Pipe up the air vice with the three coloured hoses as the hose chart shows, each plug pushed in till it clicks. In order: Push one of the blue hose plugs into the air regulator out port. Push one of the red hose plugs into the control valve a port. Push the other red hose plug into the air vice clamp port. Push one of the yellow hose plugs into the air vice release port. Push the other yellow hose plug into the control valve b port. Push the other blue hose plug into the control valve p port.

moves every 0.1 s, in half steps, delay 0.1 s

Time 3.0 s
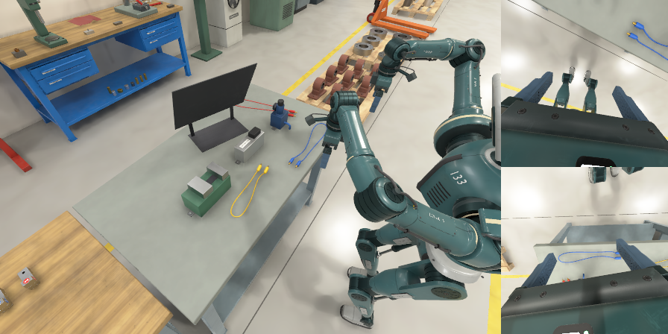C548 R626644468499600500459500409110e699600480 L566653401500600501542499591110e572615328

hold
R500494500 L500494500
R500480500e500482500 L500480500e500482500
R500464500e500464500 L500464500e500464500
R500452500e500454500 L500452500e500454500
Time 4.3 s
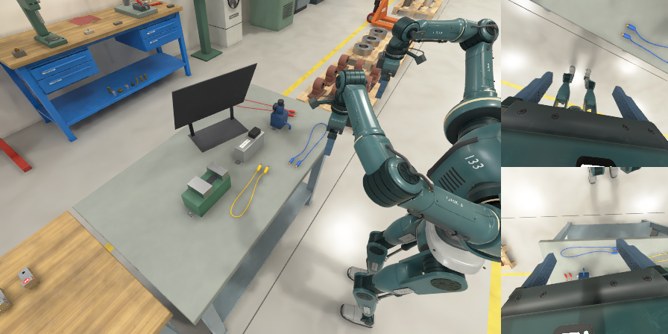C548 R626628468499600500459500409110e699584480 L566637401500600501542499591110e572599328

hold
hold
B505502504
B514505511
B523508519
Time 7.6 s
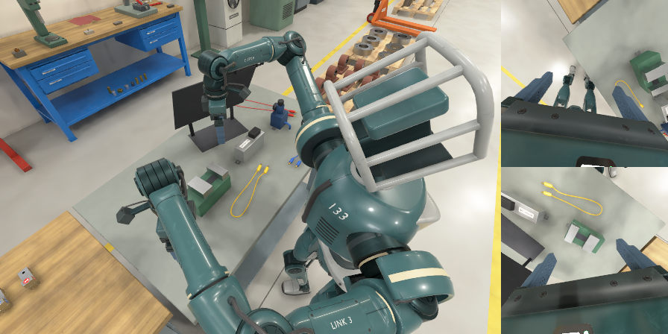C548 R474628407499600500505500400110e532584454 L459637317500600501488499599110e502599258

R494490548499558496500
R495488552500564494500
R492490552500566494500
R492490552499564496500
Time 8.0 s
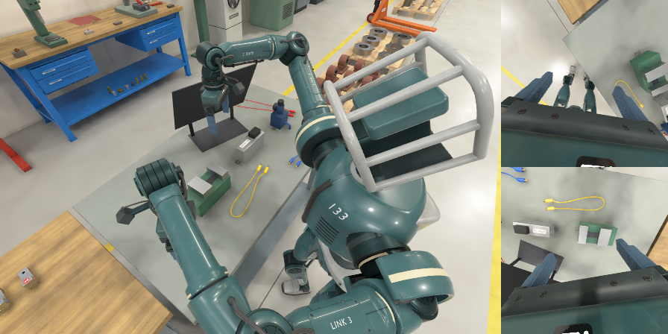C548 R473625417503600499463500407110e535584456 L459637317500600501488499599110e502599258

R494490551497564497500
R494488551499564496500
R492488552499564496500
R491488550497564497500
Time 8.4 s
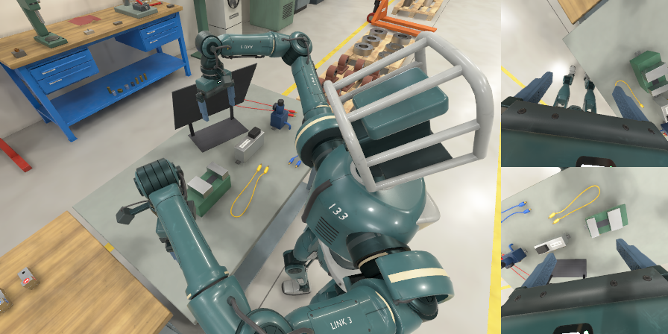C548 R471623428504600495424500435110e537585457 L459637317500600501488499599110e502599258

R491490550497564500500
R492490552497564500500
R492490552496566498500
R491488550496566498500
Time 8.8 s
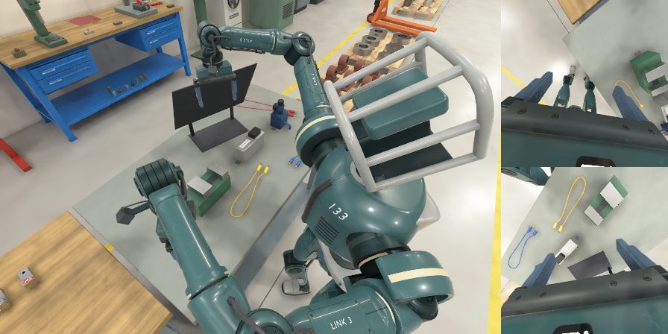C548 R470621439502599490403499478110e540586459 L459637317500600501488499599110e502599258

R490488549497564500500
R490488552497564500500
R490490552497564500500
R490490552497564503500
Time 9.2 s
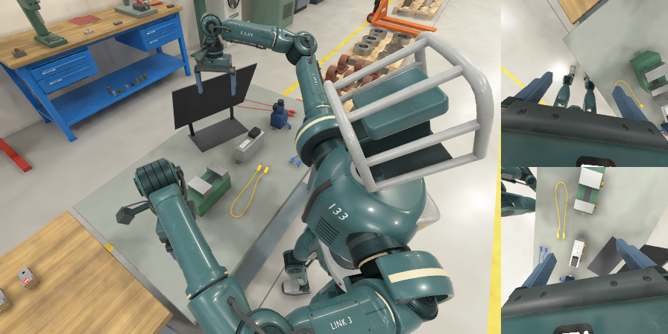C548 R468618450497599487403500526110e541585459 L459637317500600501488499599110e502599258

R490488552497564503500
R489488555497564503500
R489488555497566503500
R489490555498564504500
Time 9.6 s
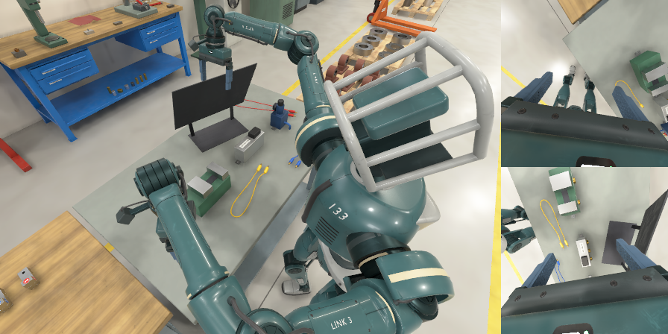C548 R466616461489599487426501567110e542584458 L459637317500600501488499599110e502599258

R489488555498564504500
R489488555498564504500
R489490555501566504500
R491490556501566504500
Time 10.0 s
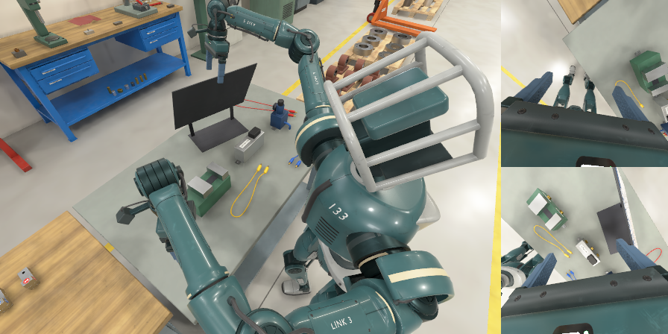C548 R463614473481598492466501594110e542583457 L459637317500600501488499599110e502599258

R491490556501564504500
R491492556501564504500
R491492556501564504500
R492494558502564506500
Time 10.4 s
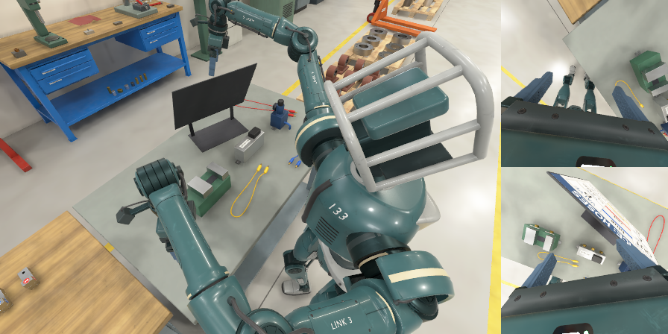C548 R462612485477597503514500599110e539580454 L459637317500600501488499599110e502599258

R492496558502564506500
R493500559504564505500
R494506556504564505500
R495514549505558503500
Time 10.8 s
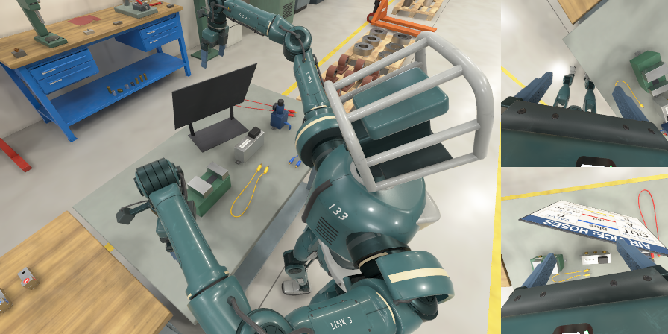C548 R460611498478596516558500582110e533580452 L459637317500600501488499599110e502599258

R496518538504550502500
R498524525501532502500
R498528513501514502500
R500522506
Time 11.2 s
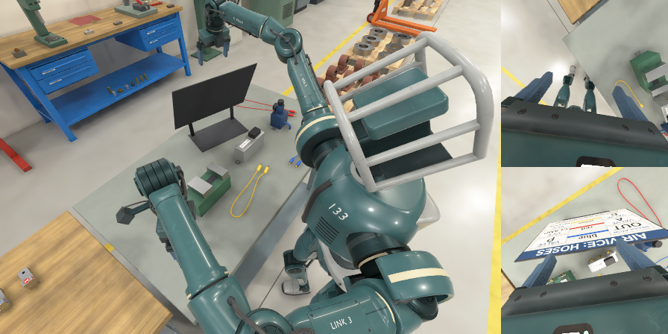C548 R459616505482596523580500560110e530581452 L459637317500600501488499599110e502599258

hold
R502500499500500500500
hold
hold
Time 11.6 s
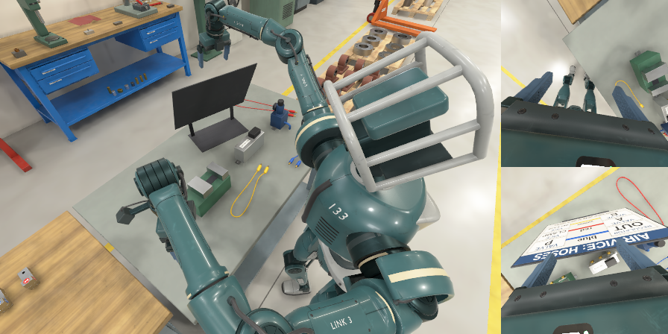C548 R459617505482595524580500559110e531581452 L459637317500600501488499599110e502599258

R524500485500504500460
R550502466500510500460e576480510
R578506450500516500460
R596518442500522500460
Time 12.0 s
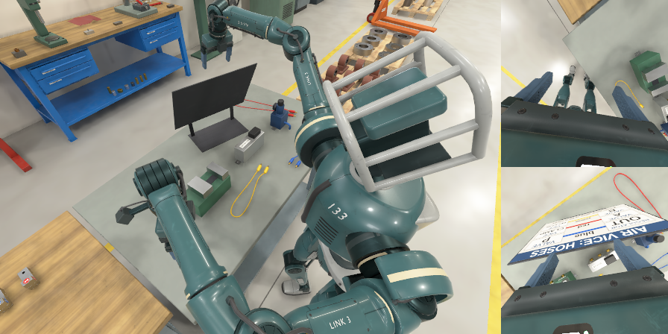C548 R466618500483595525583500555093e544578453 L459637317500600501488499599110e502599258

R604538443499528498460e619492502
R604554449496532498460e607516510
R595574459495536497461e587530514
R584592469493540495500e566524506
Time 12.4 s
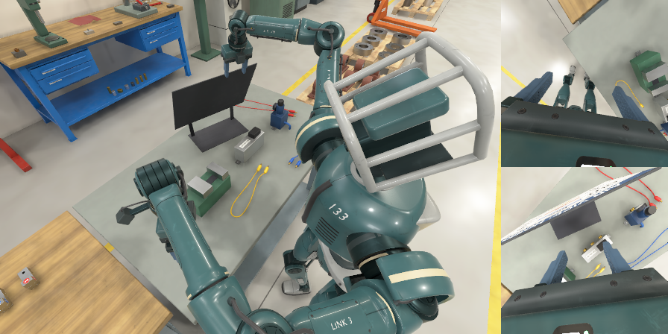C548 R487627489488596527593501537057e568580455 L459637317500600501488499599110e502599258

R572604479490540495500e544514501
R562612486486538496500e528510502
R556616491485536498500e517514507
R555618489482536497500
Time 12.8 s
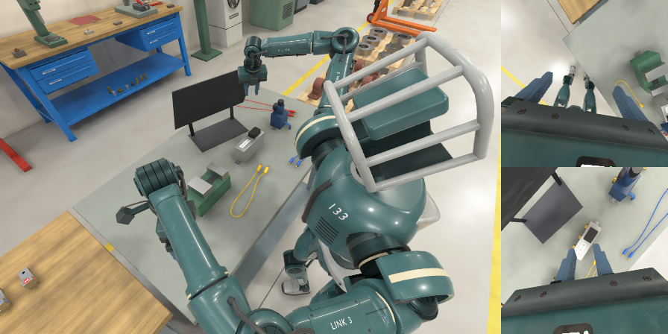C548 R502649485497598521600501509031e575582455 L459637317500600501488499599110e502599258

R558612487480536499500
R564608481477536501500
R574596475479536503500
R586584467478534506500
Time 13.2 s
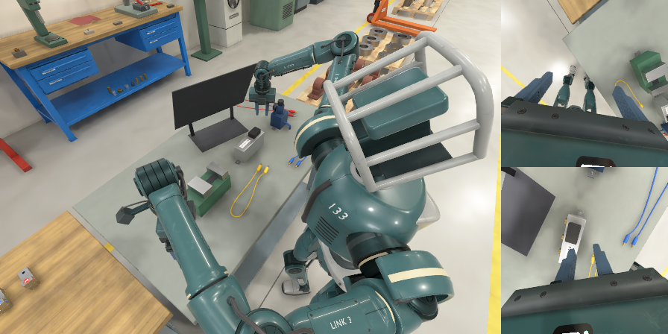C548 R515673482501600506599500483031e579586456 L459637317500600501488499599110e502599258

R593574461478532506500
R596568458480530507500
R596568455483530507500
R591570455484528506500
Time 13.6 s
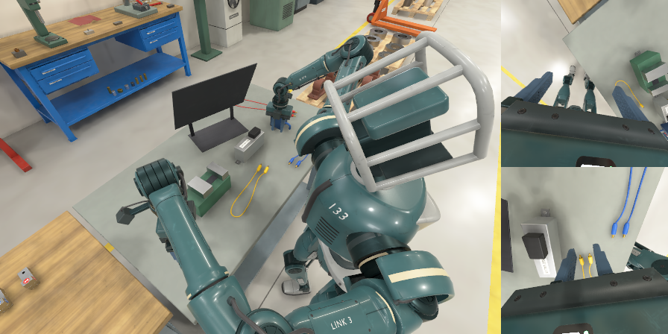C548 R534690473495600491592501460031e591588452 L459637317500600501488499599110e502599258

R576570460488522505500
R559570467493516504500e508516503
R540558478496510501500e486508515
R523544487497506500500e480506517
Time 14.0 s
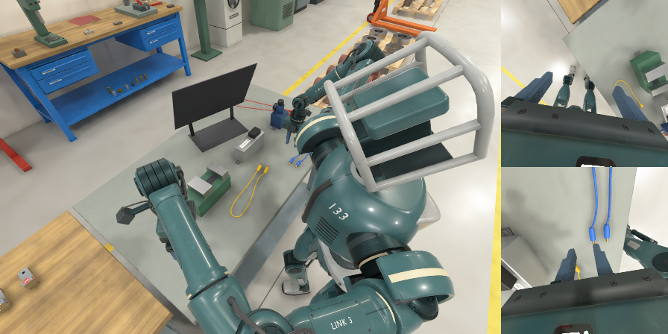C548 R549705465490598484585501447031e594591452 L459637317500600501488499599110e502599258

R512524495e486504512
Re495502504
hold
hold
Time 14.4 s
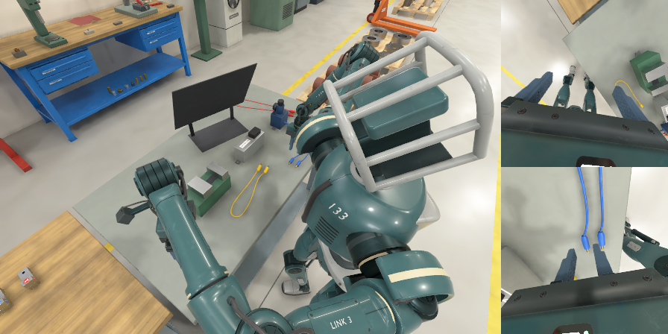C548 R551709464489598484584500445031e592591453 L459637317500600501488499599110e502599258

R496522495
R495542491
R495554491500498500500
R496552493e467532532
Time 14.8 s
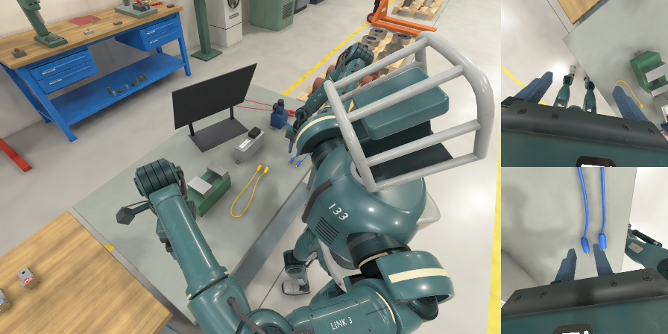C548 R551716463490598484584500446031e587595458 L459637317500600501488499599110e502599258

R495542491e474528525
R498530494502500499469e480520517
R499516498e487510509
Re493502504
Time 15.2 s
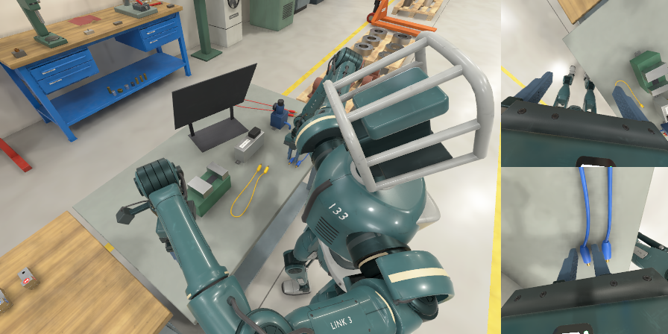C548 R550723461490598484584500446017e583600462 L459637317500600501488499599110e502599258

hold
hold
hold
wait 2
R500474500500498500500
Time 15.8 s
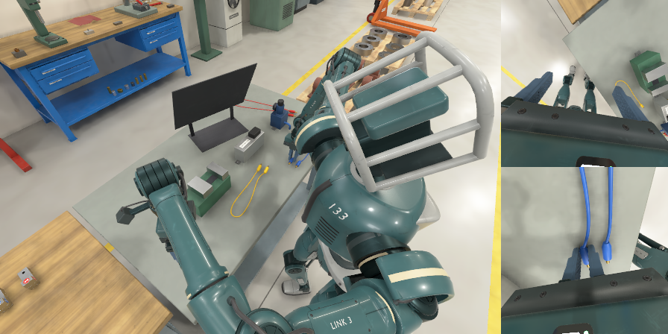C548 R550723462490598484584500446014e583600462 L459637317500600501488499599110e502599258

R497446500502494499500
R488420505509484495500
R475410508515474492500e497430460
R458424516515472492500e486448472
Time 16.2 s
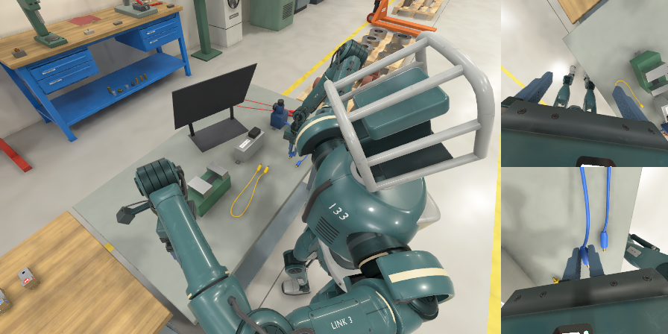C548 R547708463495599489590500456014e584587455 L459637317500600501488499599110e502599258

R445448519513476494500e475472490
R448474517507484496500e476492506
R460490512e482504510
R477498507
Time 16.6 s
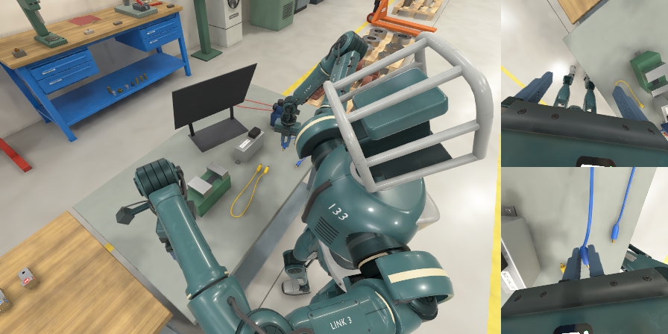C548 R537701466499600495594499467014e579584455 L459637317500600501488499599110e502599258

hold
hold
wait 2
B499499500
B496496500
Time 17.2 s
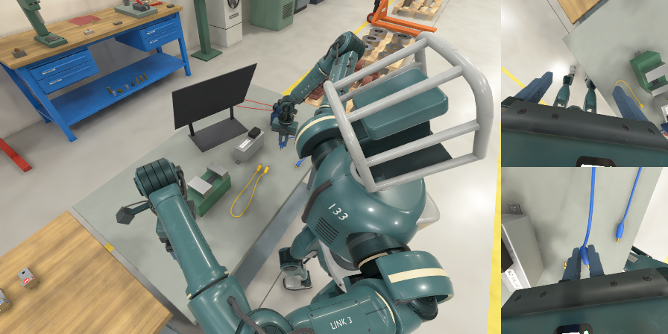C548 R536701466499600495594500467014e579585456 L459637317500600501488499599110e502599258

B491491500
B485484500
B479477500
B473471500
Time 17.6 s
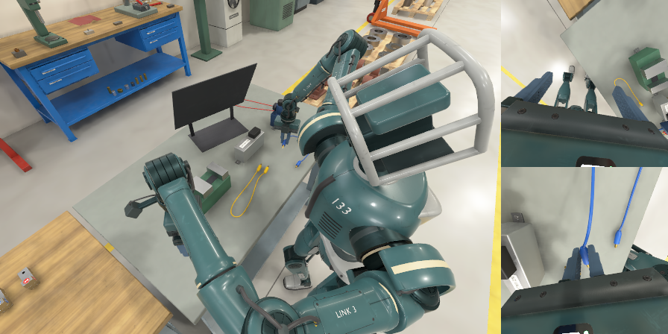C548 R541701473499600495594500467014e584585462 L464637324500600501488499599110e507599265

B470468500
B468466500
B468466500
B468466500
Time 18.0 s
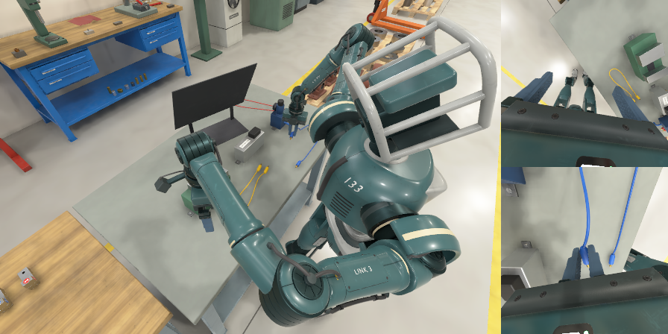C548 R553701489499600495594500467014e595585478 L475637340500600501488499599110e518599281

B471469501
B475473501
B480478500
B485484500
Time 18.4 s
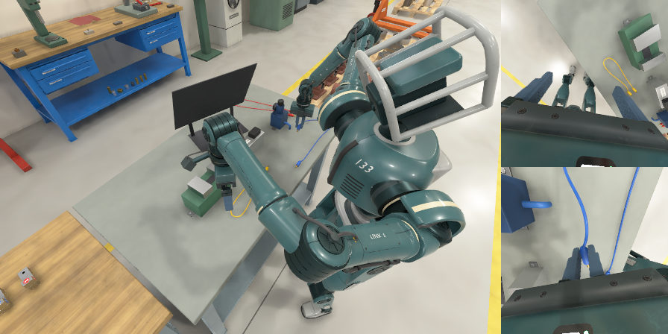C548 R562701502499600495594500467014e605585491 L485637353500600501488499599110e528599294

B492492500
hold
hold
hold
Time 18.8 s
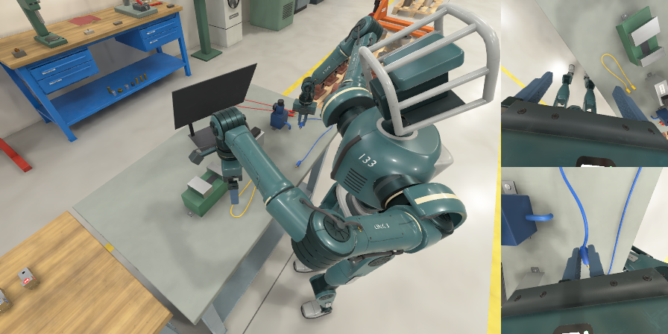C548 R564701504499600495594500467014e606585494 L486637355500600501488499599110e530599296

hold
hold
hold
hold
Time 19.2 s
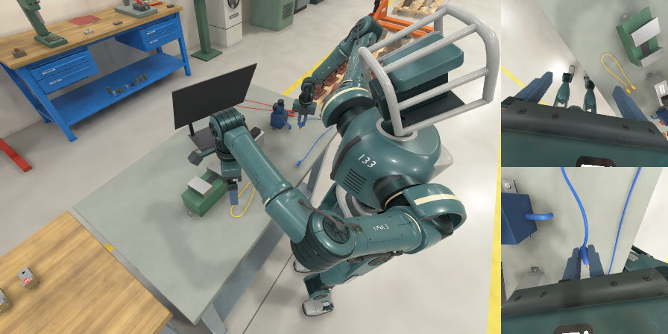C548 R564701504499600495594500467014e606585494 L486637355500600501488499599110e530599296

R475494514502490499500
R446488529500480497500
R416484544503468497500
R395484553506460498500
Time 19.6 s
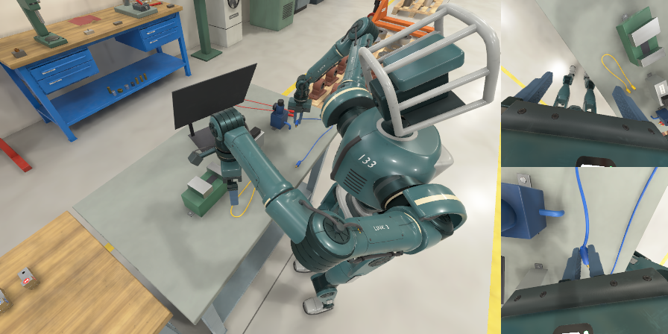C548 R554699510501600496598499480014e602588498 L487637355500600501488499599110e530599296

R384490556510454502500
R380496558512452508500e448560538
R381502562515448514500e455564534
R388506567516444518500
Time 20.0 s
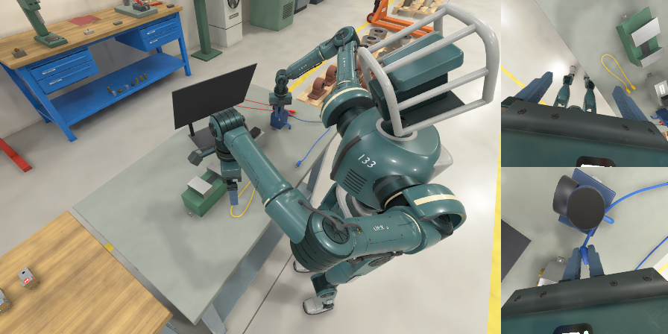C548 R529697522497600504599502515014e591600506 L486637355500600501488499599110e530599296

R412502575513442521500
R440498580507444517500
R472502583499446508500
R495512579495448497500
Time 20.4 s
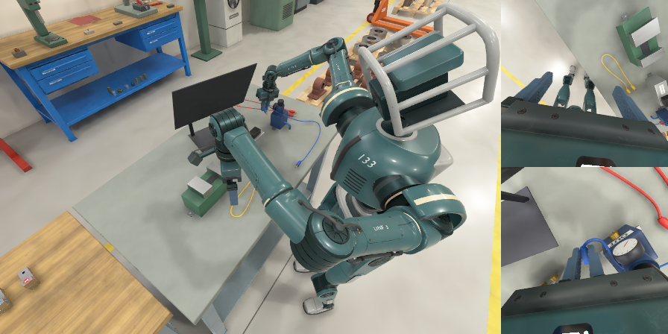C548 R515698538485599504584511553014e585611509 L487637355500600501488499599110e530599296

R507534568493452483500
R514556552491460471500
R515566535489468467500
R515564524492474470500
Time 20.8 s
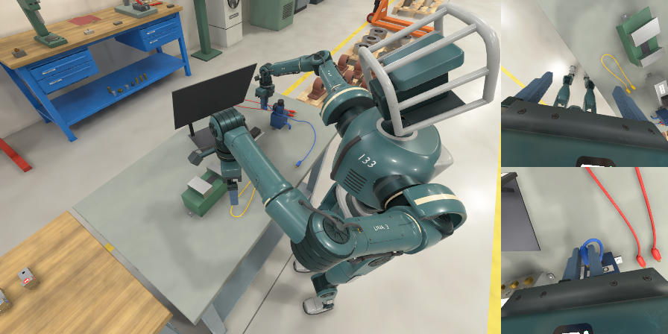C548 R517708550502600493565504576014e572627510 L486637355500600501488499599110e530599296

R513552515493480477500
R508538509495486486500
R504520505
R501506502500498497500
